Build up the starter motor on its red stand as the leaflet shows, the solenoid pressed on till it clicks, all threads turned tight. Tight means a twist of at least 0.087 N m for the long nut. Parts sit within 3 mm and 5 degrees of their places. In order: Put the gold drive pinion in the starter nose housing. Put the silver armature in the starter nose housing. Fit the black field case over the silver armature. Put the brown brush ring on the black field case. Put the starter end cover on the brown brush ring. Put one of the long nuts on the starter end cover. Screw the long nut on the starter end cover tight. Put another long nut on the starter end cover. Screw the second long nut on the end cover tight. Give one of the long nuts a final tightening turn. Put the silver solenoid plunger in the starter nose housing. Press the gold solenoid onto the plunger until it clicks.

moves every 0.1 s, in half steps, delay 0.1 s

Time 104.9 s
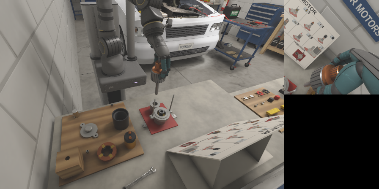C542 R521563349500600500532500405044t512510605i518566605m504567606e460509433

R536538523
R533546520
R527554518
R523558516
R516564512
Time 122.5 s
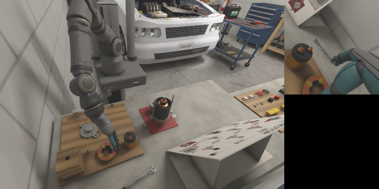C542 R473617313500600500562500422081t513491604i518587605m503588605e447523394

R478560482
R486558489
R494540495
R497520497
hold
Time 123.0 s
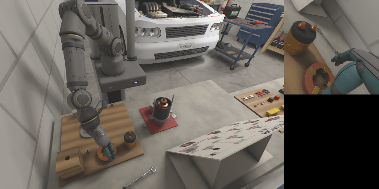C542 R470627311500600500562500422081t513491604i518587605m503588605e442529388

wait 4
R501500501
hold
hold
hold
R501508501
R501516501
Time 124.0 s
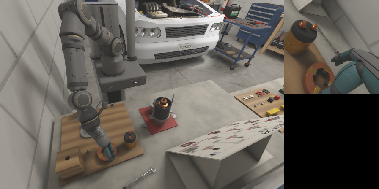C542 R470627311499600500562500422081t513491604i518587605m503588605e442530388

R501524501
R501526501
R500524500
R500518500
R500510500
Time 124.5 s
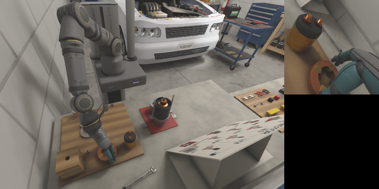C542 R471633311500600500562500422081t513491604i518587605m503588605e440533386

hold
hold
hold
Rt500506501i499496501m500498500
Rt500508501i499494501m500496500
Rm500495500
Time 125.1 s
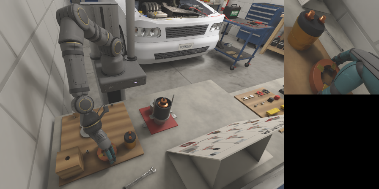C542 R471633312499600500562500422077t513496604i518584606m503586605e440533386

Rt499505500i500496500m500495500
Rt499499500i500501500m500495500
Rm500495500
Rt500506501i500497501m500499500
Rt501519501i500489501m500497500
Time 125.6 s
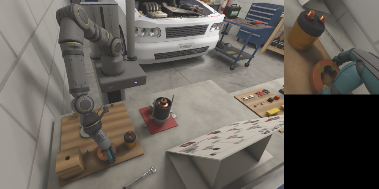C542 R471633312499600500562500422073t512496604i518583606m503581605e440533386

Rt502530499i500483501m500494500
Rt502531498i499481501m500490500
Rt501529498
Ri499481501m500489500
hold
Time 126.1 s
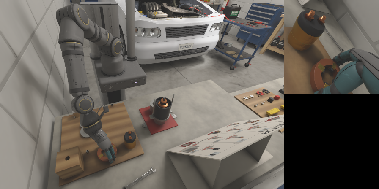C542 R471633312499600500562500422068t513501605i518581606m503582605e440533386

Rm501489500
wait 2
R500476500501498499500
R501450501501496499500
R507430504500494500500
R512426508500492500500
R519426512500492500500
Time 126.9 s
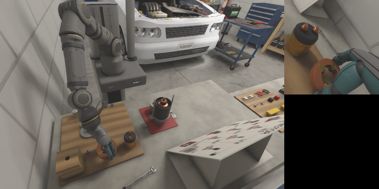C542 R472623312500600500565500424068t513501605i518581606m503582605e443527390

R523428516500490500500
R532428524500490500500
R539430528500490500500
R545434534501490499500
R549438535500490500500
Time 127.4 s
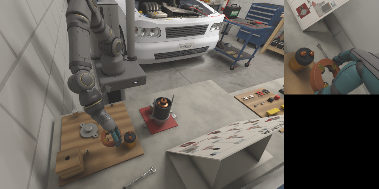C542 R479608318500600500570500429068t513501605i518581606m503582605e449519400

R555442541500490500500
R561444543500488500500
R571446550501488499500
R577446556501488499500
R583448561500488500500
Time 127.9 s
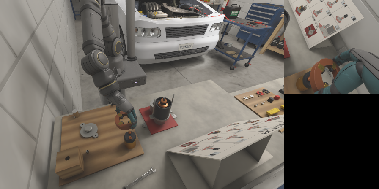C542 R493595328500600500576500435068t513501605i518581606m503582605e456513411

R590450565500486500500
R591452566500484500500
R594452566501484499500
R591458566501486499500
R585466561501488499500
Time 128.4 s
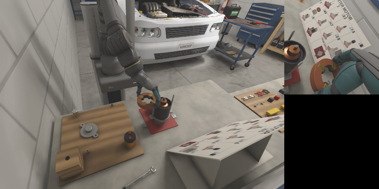C542 R513585343500600500583500444068t513501605i518581606m503582605e463510423

R575478554500488500500
R564490546500490500500
R552506538500492500500
R541520530501492499500
R528536520
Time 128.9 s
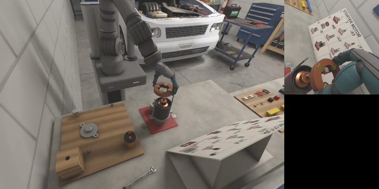C542 R527584353500600500586500450068t513501605i518581606m503582605e465509426

R516548512501494499500
R507556504500496500500
R503558500
R500542500
hold
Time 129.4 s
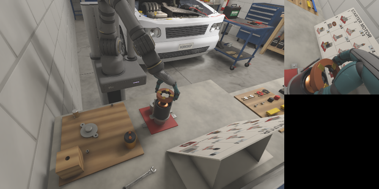C542 R529595355500600500588500452068t513501605i518581606m503582605e464510420

hold
hold
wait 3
R498498496
hold
hold
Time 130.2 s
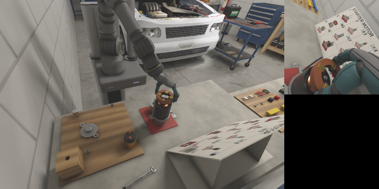C542 R529596355500600500588500452068t513501605i518581606m503582605e464510419

hold
R500508500499500501500
R499516501497502503500
R499526501
R499528501
R499530499
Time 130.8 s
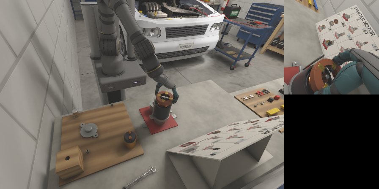C542 R529599355499600499587500452068t513501605i518581606m503582605e464511418

R499526499t501527498i499480501
R499516499
hold
hold
R499502499
hold
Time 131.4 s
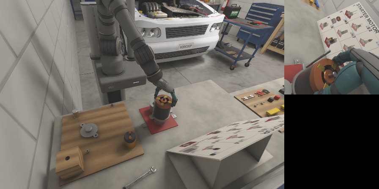C542 R529603355499600499587500452068t513500605i518581606m503582605e464511415

R499502499501500501500t500521499i499485501m501492500
Rt500507501i499495501m500497500
Rt500499500i500501500m500501500
Rt500499500
R499496499t500499500i500502500m500502500
R499474499t500499500i500502500m500502500
R497448497500502500500t500494499i500504499m500506500
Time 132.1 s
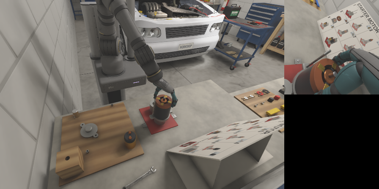C542 R529603355498600499587501452074t513498604i518584606m503584605e464511416

R491434497500506500500t500494499i500504499m500505500
R484436496500508500500i500502499m500503500
R473448494500510500500
R464460491500510500500
R450476489501510499500t500499500
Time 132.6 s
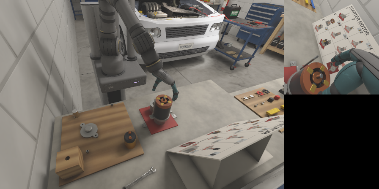C542 R526590354498600499585501447081t513492604i518587605m503588605e465509426

R440488485501510499500
R430500484500512500500i500501500
R420510483500514500500
R407520479500518500500
R397530478500520500500
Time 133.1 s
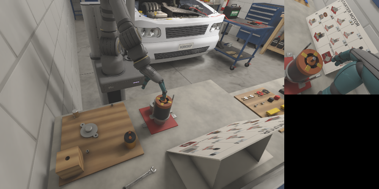C542 R512589351499600499580500440081t513491604i518588604m503588605e464509432

R389540475500522500500
R386548475500522500500
R385550474500522500500
R382552474500522500500
R382552474501524501500
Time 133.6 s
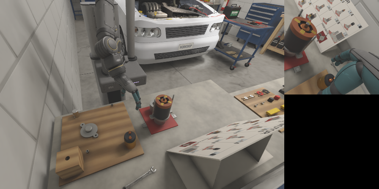C542 R487598346500600499569500427081t513491604i518588604m503588605e462509428

R382552474501524501500
R385552474500524500500
R386552475500522500500
R390554477500522500500
R397556478500520500500e450520448
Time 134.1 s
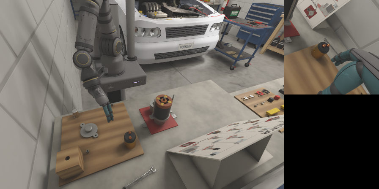C542 R462610340500600500555500416081t513491604i518588604m503588605e455511416

R413556482500518500500e449522452
R433556484500516500500
R456558489500514500500
R471558492499512501500
R486540498499508501500
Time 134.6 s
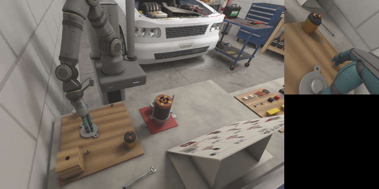C542 R445624337500600500543500410081t513491604i518588604m503588605e444516406

hold
R500504500500502500500
hold
hold
hold
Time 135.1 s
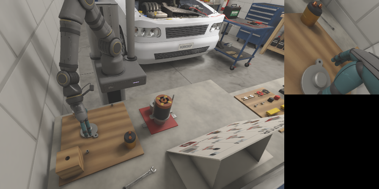C542 R444626337500600500541500409081t513491604i518588604m503588605e443517405

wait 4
R501502501t500509501i500491501m500495500
R501504501t500514501i500486501m500489500
R501508501t500514501i500486501m500488500
R501512501t500511500i500489500m500488500
R501514501t500511500i500489500m500488500
R501514501t500505500i500495500m500489500
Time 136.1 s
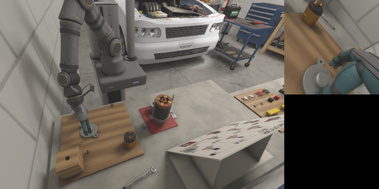C542 R445628337500600500541500409053t513507605i518571606m503574605e442518404

R500512500t500504500i500496500m500495500
R500512500t500499500i500499500
R500512500t500504499i500496499m500500499
R500512500t500501500i500498500m500498500
R500510500t500502500i500497500
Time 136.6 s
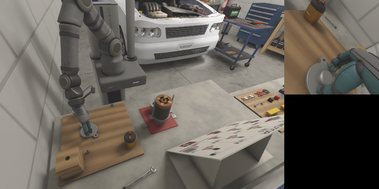C542 R445631337500600500541500409040t513513604i518564605m503567605e440520403

R499508499t500508499i500495499m500496499
Rt500501500i500501500m500499500
R501504499
R501502499
hold
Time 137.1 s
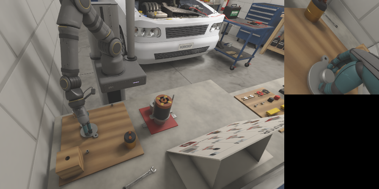C542 R445633337500600500541500409037t513515605i518564605m503565605e440520402

hold
Rt500503500i500497500m500497500
Rt500505500i500495500m500495500
Ri500495500m500495500
Rt500505500i500495500m500495500
Rt500504500i500495500m500495500
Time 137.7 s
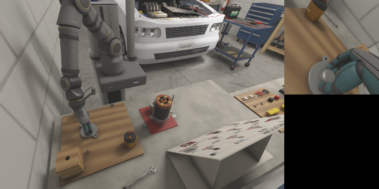C542 R445633337500600500541500409028t513518605i518559605m503560605e440520402

Rt500499500i500494500m500499500
Rt500504499i500497499m500499499
Rt501511497i499495498m500497498
Rt501516496i499493498m500496499
Rt501512497i499494498m500497499
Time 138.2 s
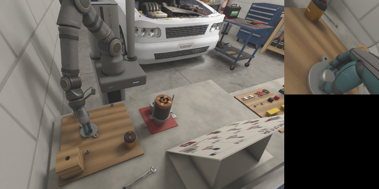C542 R445633337500600500541500409025t513520604i518558605m503559605e440520402

Ri500493498m500496499
hold
hold
R503476500
R507452501500498500500
R523430505500496500500
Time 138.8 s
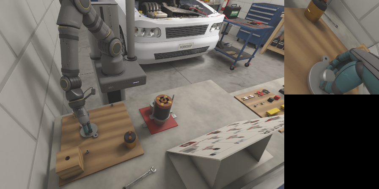C542 R445631337500600500541500409025t513520604i518557605m503558605e442518404

R540426507500492500500
R561424511500488500500t500512497i499492498
R578426516500484500500t501514497i499491498m501495499
R595428518500480500500t501516496i499490497m501494498
R605430522503476500500
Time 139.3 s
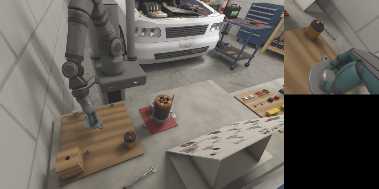C542 R459613340500600499550499413025t513520604i518557605m504558605e454511416

R611430522501472499500m500494498
R613430523501470499500
R614428522500466500500
R614428522500464500500
R614428522500462500500
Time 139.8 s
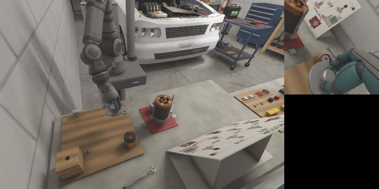C542 R481599345500600500567500426025t513520604i517557605m503558605e462509429

R612430520501462499500
R612432520501460499500
R612434520501458499500
R605444519501460499500
R595454518501464499500
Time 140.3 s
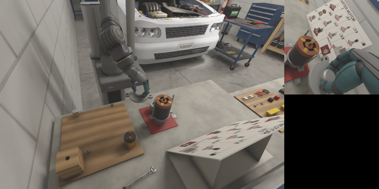C542 R506584350499600500586501449025t513520604i517557605m503558605e464509431

R584470516499468499500
R574482515499470499500
R564496511499474499500
R553510508501478499500
R541524506501480499500
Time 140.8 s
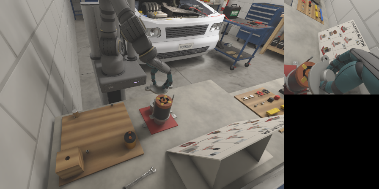C542 R524579354500600500596500471025t513520604i517557605m503558605e464509424

R528538505501480499500
R517550502500482500500
R509556503500486500500
R503540500
R500520500499496499500
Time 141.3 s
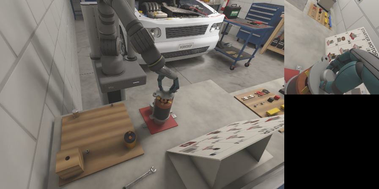C542 R529589355500600500599500484025t513520604i517557605m503558605e464511416

hold
hold
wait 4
R497498497
hold
hold
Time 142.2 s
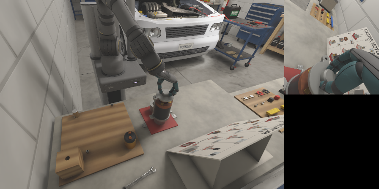C542 R529590355500600500599500485025t513520604i517557605m503558605e464511415

hold
hold
R500504503
R500508506499502501500
R500514506
R500518503
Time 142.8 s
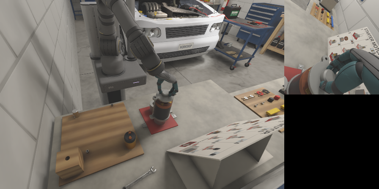C542 R529592355500600499599500484025t513520604i517557605m503558605e464511416

R500520500
R499522499
R499522499
R499520499
R499512499
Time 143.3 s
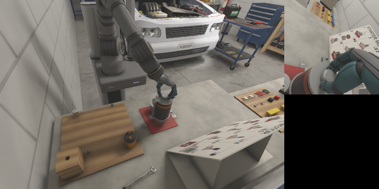C542 R529597355499600499599500484025t513520604i517557605m503558605e464512413

hold
R499502499
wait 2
Rt500512498i500493499m500496499
Rt500504500i500498500m500499500
Rt500499500i500501500m500501500
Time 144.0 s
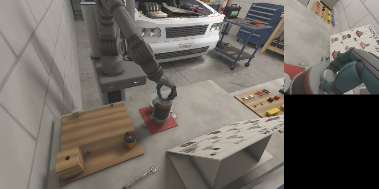C542 R529597355500600499599500484026t512519605i518558605m503559605e464512413

R500500500t500499500i500501500m500501500
R499488499t500498500i500502500m500502500
R499474499501500499500t500498500i500502500m500503500
R499462499t500495500i500506500m500506500
R499464499t500491500i500509500m500509500
R500476500i500508500
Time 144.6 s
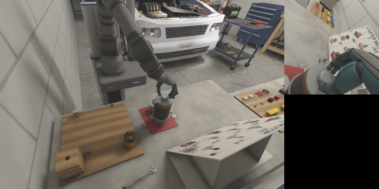C542 R529593355500600499599500484035t512515605i518562605m503564605e464511416

Ri500505500
Ri500503500
R499498499
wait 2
Rt500498500i499503500m500496499
Rt500492501i498509501m500485491
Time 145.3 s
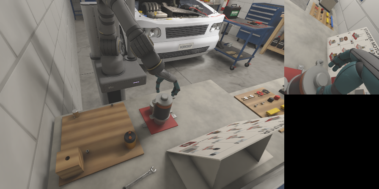C542 R529590356500600499599500484048t512509605i518570605m503570605e464511416

Rt500486500i496515500m501473477
Rt500484498i496516498m502472466
Rt501488498m502483467
hold
Rm500499492
